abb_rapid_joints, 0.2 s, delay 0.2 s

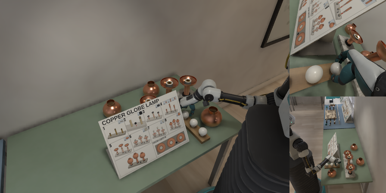R joints -10 19 107 23 -60 -7, 396 -295 59, 0 1 -100, 98 20 0, 45, tips 15 17 124, 24 77 125, 6 77 125, -10 40 66, -21 39 59. Torso joints 454. Base. Camera 314 512 857, 30 -71 -64, -94 -35 -5
MoveAbsJ [-9.8,18.6,107.3,22.7,-59.9,-6.8], vmax, fine, tool0;
g_MoveTo 45.3;
Set_thumb [14.9,16.7,124.3];
Set_index [24.1,76.8,125.3];
Set_middle [6.3,77.1,125.1];
Set_ring [-10.0,40.0,65.9];
Set_little [-21.4,39.0,59.2];
Set_torso [454.4];
Set_base [0.0,0.0,0.0];

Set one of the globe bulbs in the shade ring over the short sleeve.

g_MoveTo 25.3;
Set_thumb [15.1,17.1,124.4];
Set_index [24.2,71.8,125.3];
Set_middle [6.2,75.3,125.3];
Set_ring [-10.1,40.0,65.8];
Set_little [-21.1,38.8,58.7];
